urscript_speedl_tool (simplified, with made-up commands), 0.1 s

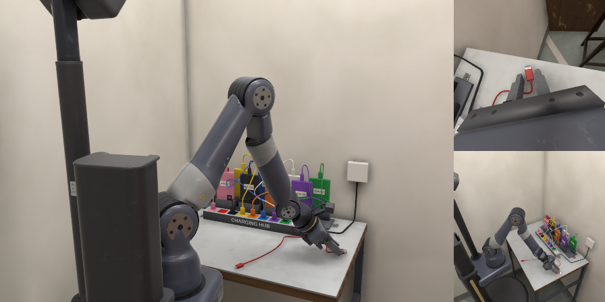R 324 569 1157, 70 69 16, 9 14 -99, 26. Base. Camera 590, 0 22 97, 100 1 0

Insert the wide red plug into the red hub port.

speedl(in_tool([-0.001, -0.003, 0.006, 0.00, 0.00, 0.00]), a=5)
rq_move(195)
set_base([0.000, 0.000, 0.00])
